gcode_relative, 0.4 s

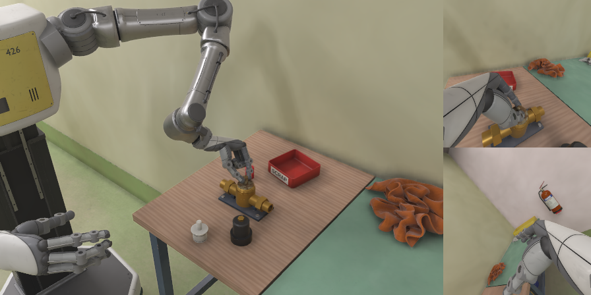R 678 -85 1129, -2 98 -18, 99 4 11, 104, tips 9 -10 133, 25 112 135, 7 113 135, -11 113 131. L 557 424 898, 62 -5 -78, -7 -100 0, 0, tips 17 -38 133, 18 -62 134, 7 -47 76, -11 -43 68. Base. Camera 1276 -285 1665, -63 55 -55, 67 74 -3

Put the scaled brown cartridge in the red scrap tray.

T1 G91 G1 X0.4 Y0.4 Z-0.3
T2 G91 G1 X-0.6 Y-0.4 Z21.8 A0.0 B0.0 C0.0 S0.0
T2 M100 (thumb) 0.2 -1.2 -0.3
T2 M100 (index) 0.7 0.6 -0.1
T2 M100 (middle) 0.1 -0.3 -3.7
T2 M100 (ring) 0.0 -1.1 -4.4
